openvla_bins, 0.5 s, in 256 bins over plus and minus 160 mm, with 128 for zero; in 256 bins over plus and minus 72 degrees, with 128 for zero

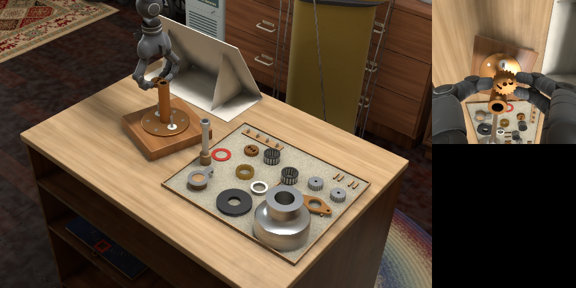R -182 -190 1859, 4 80 60, 73 -43 53, 37, tips 0 -30 158, 15 29 160, -15 29 160. Base. Camera 1175, 0 -78 -62

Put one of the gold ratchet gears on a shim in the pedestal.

127 161 154 128 127 127 37 128 128 128 128 128 128 128 128 128 128 128 128
